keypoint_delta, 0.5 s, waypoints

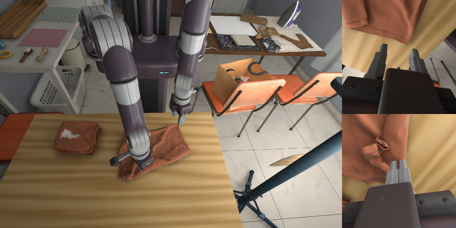R -66 688 281, 0 100 0, 65 0 -76, 5. L 82 640 494, 0 100 -1, -43 1 90, 43. Base. Camera 1528, 6 78 63, 100 -8 0

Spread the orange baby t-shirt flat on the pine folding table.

R499520501496500503505500499 L500500500
